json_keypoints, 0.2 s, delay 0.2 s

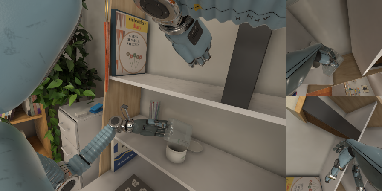R 461 10 523, 51 86 6, 79 -45 -42, 108, tips 16 23 126, 25 155 127, 7 155 127, -11 156 122, -28 156 103. L 544 62 181, -25 -92 30, -93 32 20, 0, tips 20 -84 125, 25 -100 125, 5 -96 122, -11 -109 123, -27 -112 106. Camera 67 -189 478, 73 62 -29, 66 -75 6
{"right": {"points": [399.6, -92.7, 516.6, 410.8, 38.5, 550.4, 511.7, -18.5, 496.1], "thumb": [16.1, 22.8, 126.3], "index": [24.9, 155.3, 127.3], "middle": [6.5, 155.1, 127.3], "ring": [-11.4, 155.8, 122.5], "little": [-28.0, 155.9, 103.0]}, "left": {"points": [573.9, 172.9, 145.2, 534.4, 65.5, 182.8, 552.9, 59.2, 178.7], "thumb": [19.8, -83.5, 124.9], "index": [24.7, -99.5, 124.8], "middle": [5.3, -95.8, 121.9], "ring": [-11.2, -108.9, 122.5], "little": [-27.5, -111.7, 106.2]}}

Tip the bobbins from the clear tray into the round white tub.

{"right": {"points": [399.4, -92.6, 516.6, 410.6, 38.6, 550.5, 511.5, -18.4, 496.2]}, "left": {"points": [579.4, 180.2, 118.0, 538.8, 82.1, 174.8, 557.0, 74.6, 171.2], "thumb": [21.5, -102.3, 116.4], "index": [22.9, -88.1, 121.2], "middle": [5.3, -88.5, 119.2], "ring": [-11.1, -108.9, 122.5], "little": [-27.4, -111.7, 106.2]}}
